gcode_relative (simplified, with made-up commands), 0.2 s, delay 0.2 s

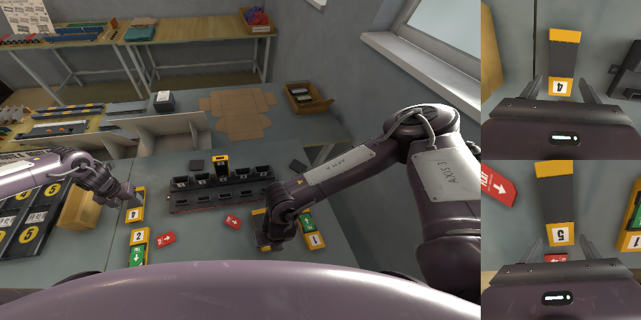R 249 -98 899, 0 0 -100, 21 -98 0, 74. L 382 432 908, 0 0 -100, 23 -97 0, 74. Base. Head 0 54. Camera 129 2 1551, 58 0 -81, 0 -100 0

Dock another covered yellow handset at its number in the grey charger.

T1 G91 G1 X0.4 Y0.0 Z-0.1
T2 G91 G1 X-7.9 Y-1.7 Z-5.0
